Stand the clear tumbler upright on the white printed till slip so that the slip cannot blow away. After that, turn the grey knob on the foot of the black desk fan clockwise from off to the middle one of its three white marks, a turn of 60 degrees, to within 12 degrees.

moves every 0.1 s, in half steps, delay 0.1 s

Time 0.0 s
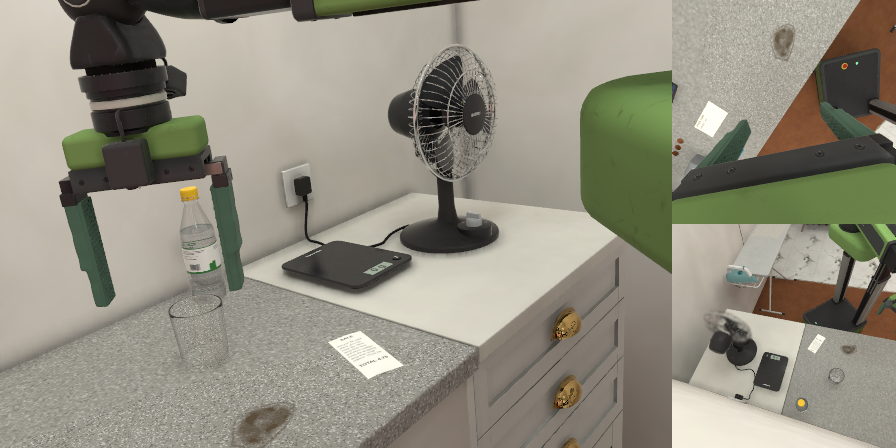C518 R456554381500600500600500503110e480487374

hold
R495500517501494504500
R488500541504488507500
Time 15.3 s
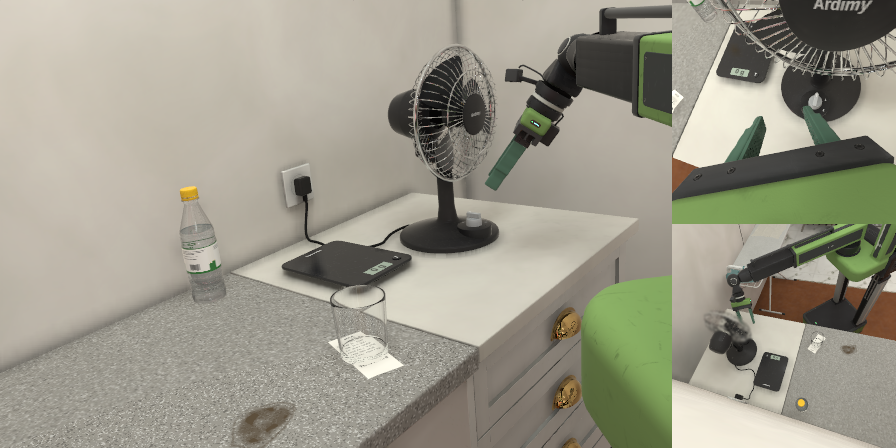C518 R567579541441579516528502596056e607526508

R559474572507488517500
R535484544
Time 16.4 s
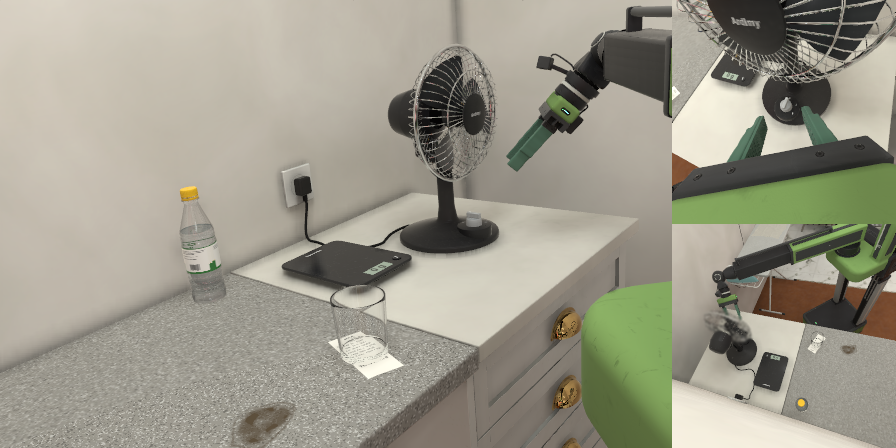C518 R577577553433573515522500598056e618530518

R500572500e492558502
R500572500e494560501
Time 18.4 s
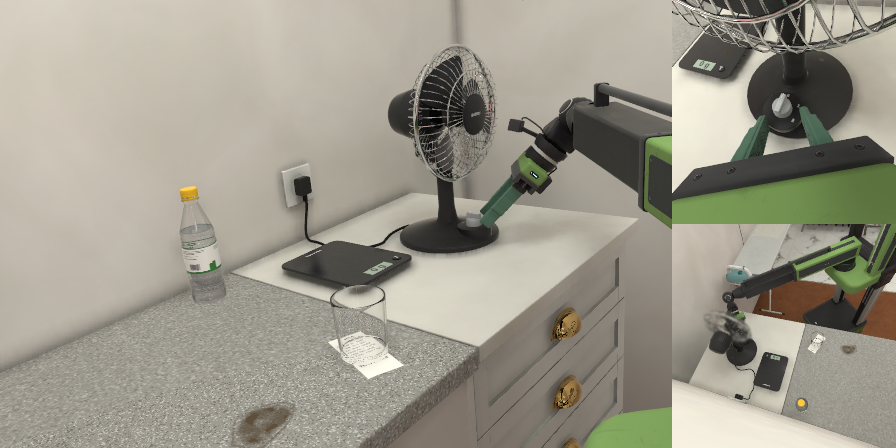C518 R560604557433573515522499598050e603555521

R467498507
R482498504
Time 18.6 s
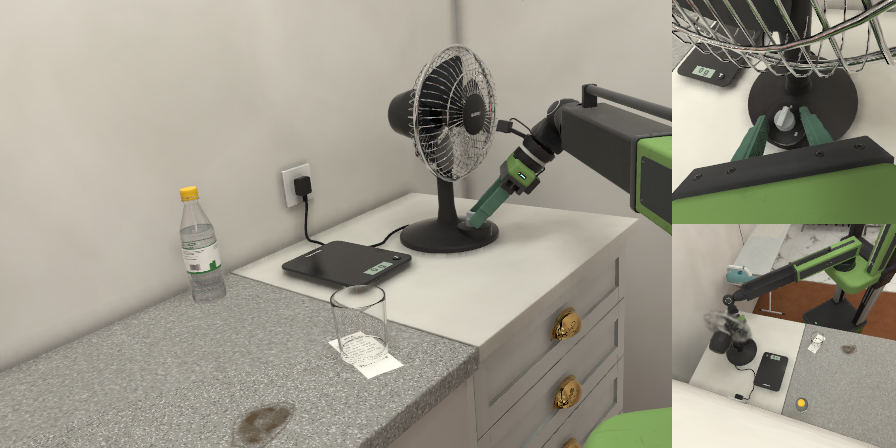C518 R556604557433573515522499598050e600555522

hold
hold
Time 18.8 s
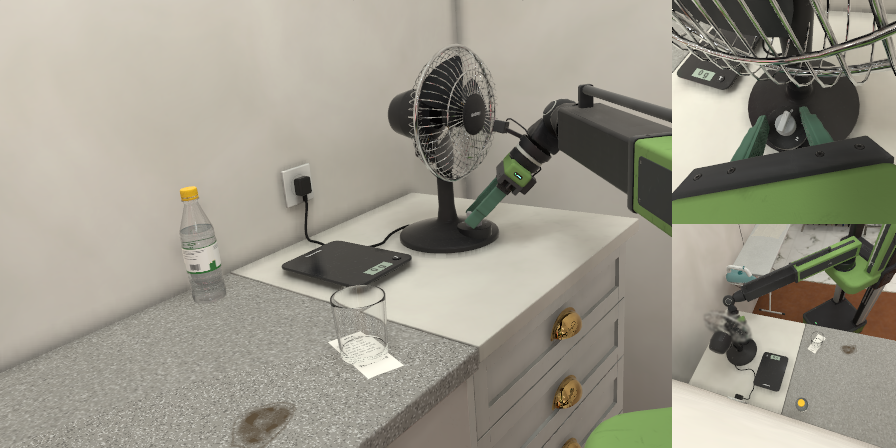C518 R555604557433572515522499598050e599555522

R500500500500500500468
hold
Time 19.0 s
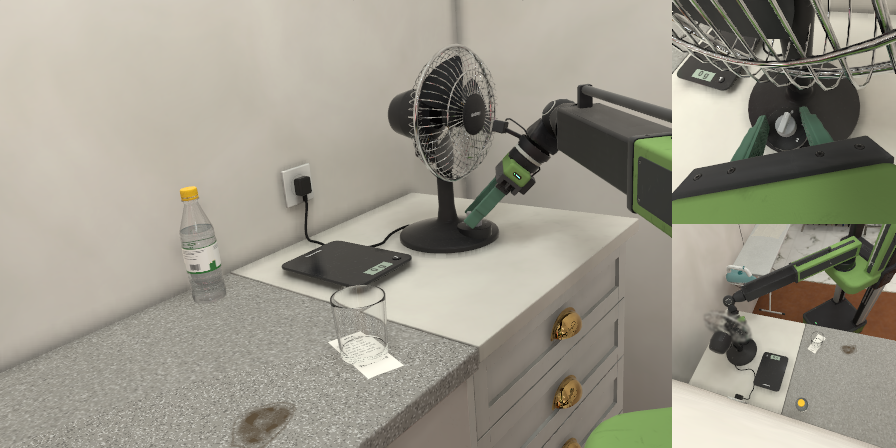C518 R555604557433572515522499598041e599555522

hold
hold
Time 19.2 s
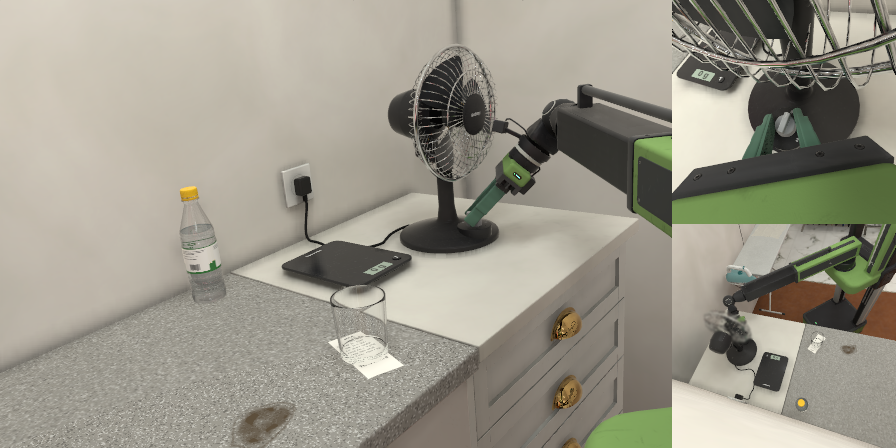C518 R555604558433572516522499598030e599555522

hold
R500500500500510500500
R500500502500522500500
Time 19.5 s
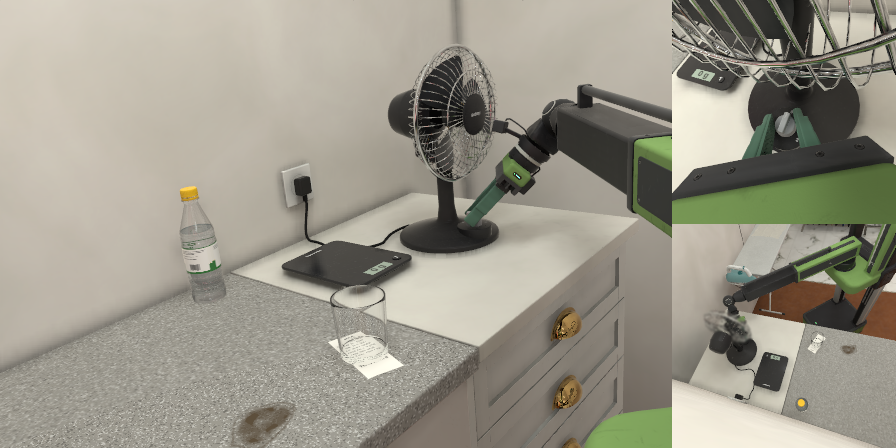C518 R555604558433572516522499598030e599555522

R500500502500534500500
R500500502500544500500
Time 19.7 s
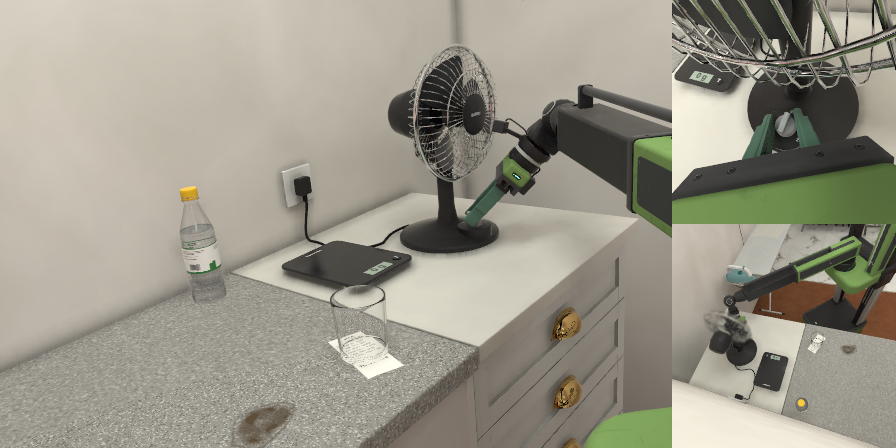C518 R555604558434572520528499596030e598555518

R503500504500548500500
R503500504500550500500
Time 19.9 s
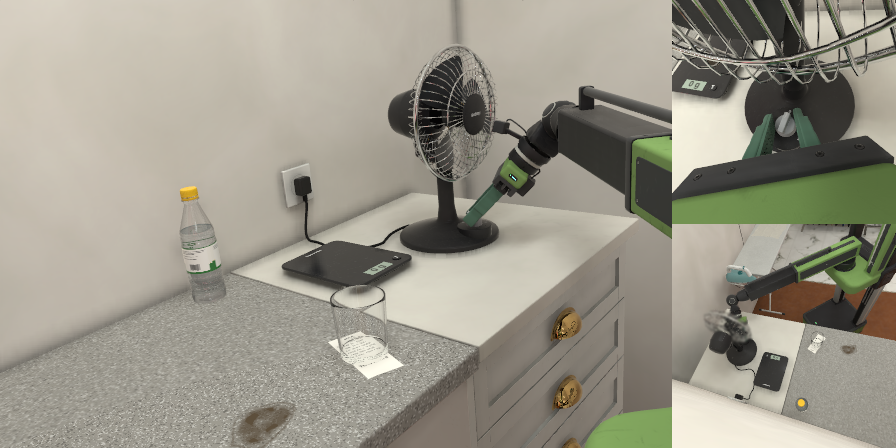C518 R555604558437572528540499592030e596555513

R502500502500550500500
R502500502500550500500
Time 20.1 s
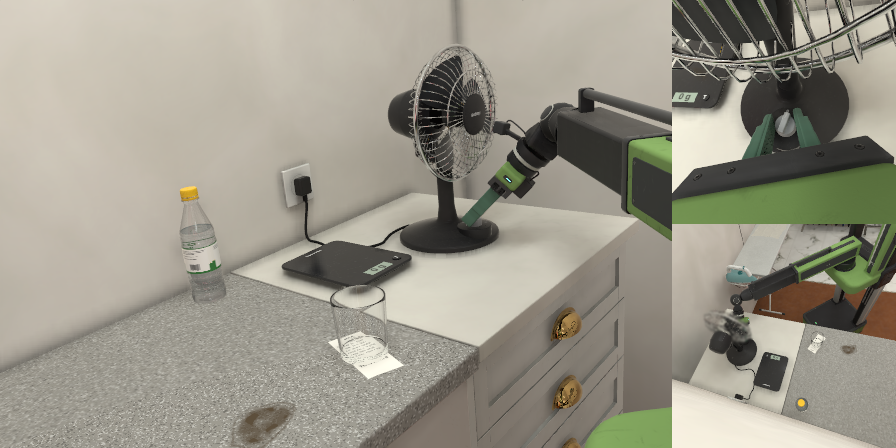C518 R556604558442572537553500585030e594555508

R502500502500552500500
R502500502500552500500
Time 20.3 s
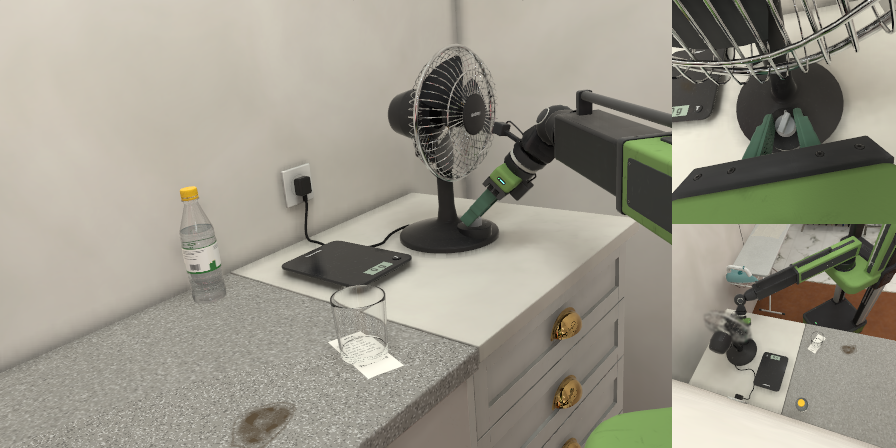C518 R556604559447572545564500576030e590555503

R502500502500552500500
R502500502500550500500
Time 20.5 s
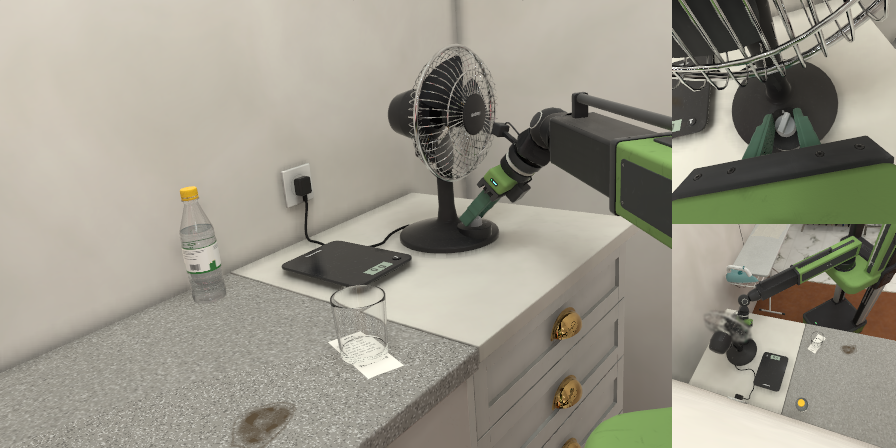C518 R556604559455572552575500566030e586555498

R502500500500550500500
R504500499500548500500
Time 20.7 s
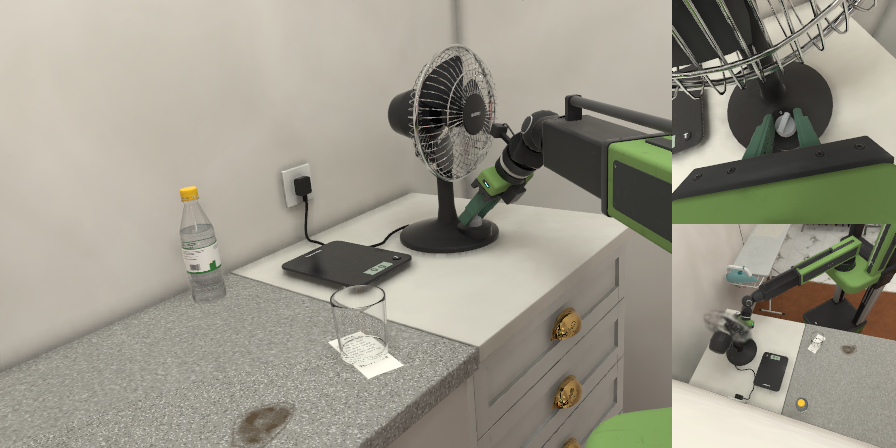C518 R556604559463572558584500554030e582555495

R502500500500542500500
R502500500500534500500
